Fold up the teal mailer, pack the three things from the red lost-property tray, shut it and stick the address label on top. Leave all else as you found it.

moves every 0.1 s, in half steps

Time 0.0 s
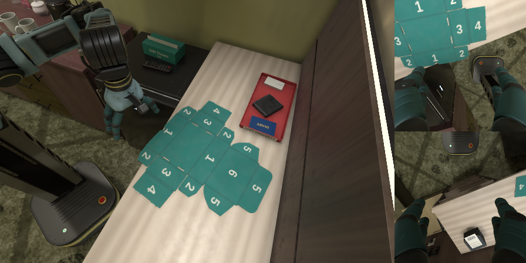C557 R403593239500600500571500571112t519434631i519566631m481566631r481434631e327547232 L461611331500600500429500429111t519566631i519434631m481434631r481566631e428580396

R497500500 L497498500
B501504505
B503513516
B505525532
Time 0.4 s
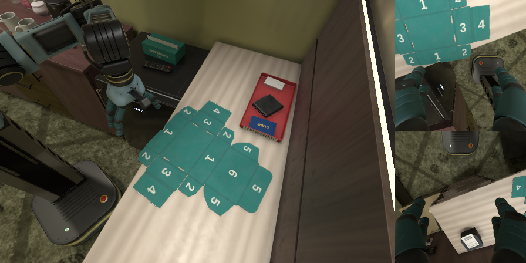C557 R406593241500600500570500572112t519434631i519566631m481566631r481434631e331547234 L462610334500600500431500428111t519566631i519434631m481434631r481566631e429580399

R504498508 B507537547
B508546558
R505498511 B509552564
B510554567
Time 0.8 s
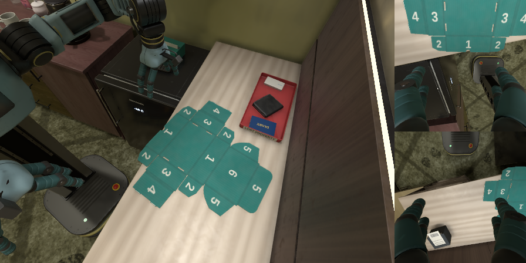C557 R439593274500600500555500584112t519434631i519566631m481566631r481434631e361547248 L477611375500600500445500416111t519566631i519434631m481434631r481566631e430580427

B509552565
B508546559
B507538549
B505528536
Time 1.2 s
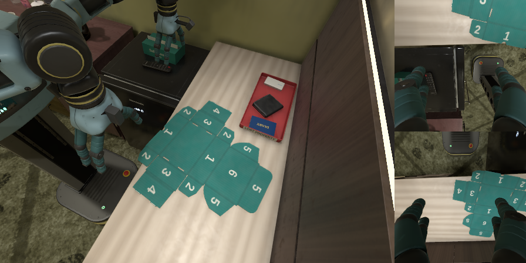C557 R461592307500600499540501592112t519434631i519566631m481566631r481434631e391547269 L482611413500600499460499408111t519566631i519434631m481434631r481566631e427580458

B503516521
hold
hold
hold
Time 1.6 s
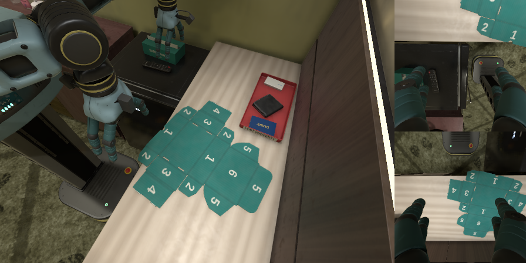C557 R463592309500600500538500593112t519434631i519566631m481566631r481434631e396547273 L481610416500600500462500407111t519566631i519434631m481434631r481566631e426580464

hold
hold
hold
hold
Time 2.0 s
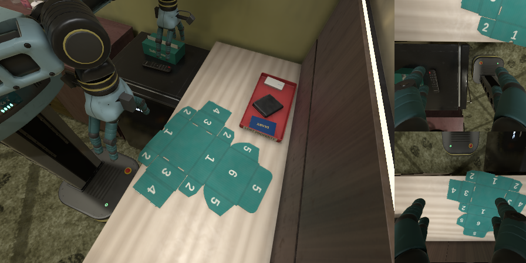C557 R464593311500600500538500593112t519434631i519566631m481566631r481434631e396547274 L482611418500600500462500407111t519566631i519434631m481434631r481566631e426580464

hold
hold
R498502503503498500500
R502508521511492498500
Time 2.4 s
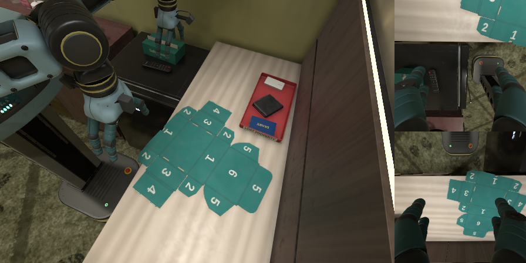C557 R463593311500600501537499593112t519434631i519566631m481566631r481434631e396547274 L482611417500600500462500407111t519566631i519434631m481434631r481566631e426580464

R509514543525482496500e509514494
R515520565543472491500e509520487
R519520587562464485500e511526481
R527510607578460477500e513536475
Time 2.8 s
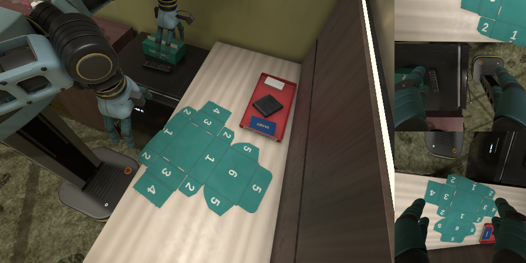C557 R466596321502598522523478595112t519434631i519566631m481566631r481434631e398550272 L482611417500600500462500407111t519566631i519434631m481434631r481566631e426580464

R536494622590462466500e515544469
R548470625600472456500e516554464
R564446610606486445500e513560460
R585428578606508438500e511568457
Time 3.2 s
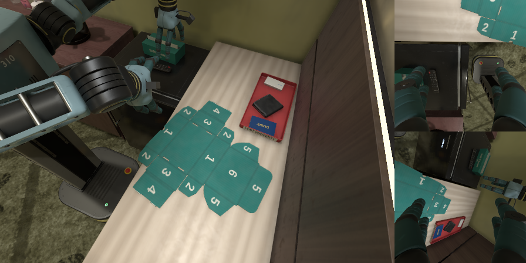C557 R474592344513569572495428570112t519434631i519566631m481566631r481434631e400558267 L482611417500600500462500407111t519566631i519434631m481434631r481566631e426580464

R607422529598534435500e508574454
R627436473585562440500e505582452
R642470415565586450500e501586454
R641522365539602469500e497584459
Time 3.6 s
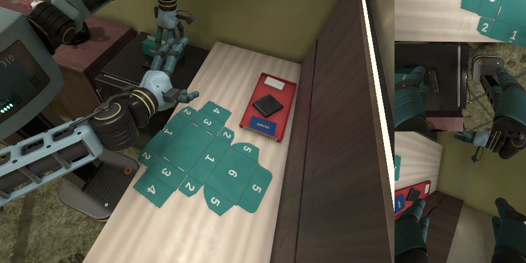C557 R500579342558510581477407528112t519434631i519566631m481566631r481434631e401570259 L482611417500600500462500407111t519566631i519434631m481434631r481566631e426580464

R622588329513610495500e491584461
R586654313488608523500e492588467
R540700320466596547500e488586472
R490724345448572569500e491572481
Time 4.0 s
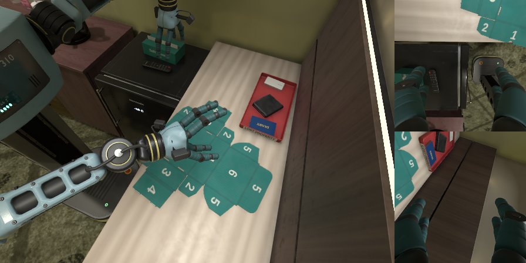C557 R516605310591524533510409540112t519434631i519566631m481566631r481434631e400584253 L482611417500600500462500407111t519566631i519434631m481434631r481566631e426580464

R453710390437542575500e498558496
R439666437434512571500e504544508 L497498500
R441616475439490562500e515528520
R448578500448476552500e519518526
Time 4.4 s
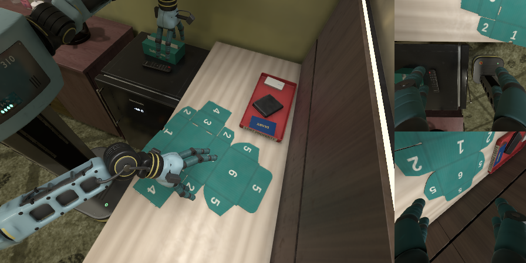C557 R507634299575565508544441567112t519434631i519566631m481566631r481434631e399593253 L482611417500600500462500407111t519566631i519434631m481434631r481566631e426580464

R456554510457470543500e517516527
R464534513468470534500e517510524
R469524512477474525500e513508519
R477516511484480518500e511502515
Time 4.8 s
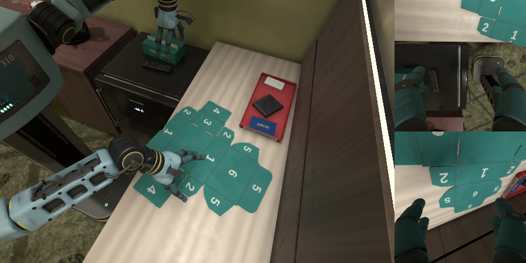C557 R501640301561579506541462583112t519434631i519566631m481566631r481434631e402595256 L482611417500600500462500407111t519566631i519434631m481434631r481566631e426580464

Re507500510
hold
R496498499
R496498499
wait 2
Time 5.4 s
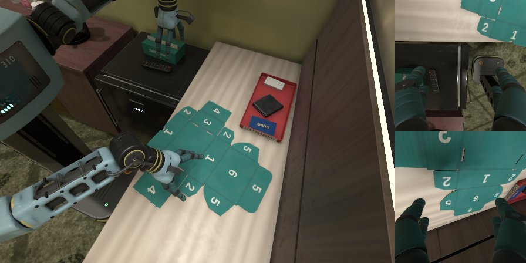C557 R499641301557582506539467586112t519434631i519566631m481566631r481434631e403595257 L482611417500600500462500407111t519566631i519434631m481434631r481566631e426580464

hold
hold
R496498499
R494498498
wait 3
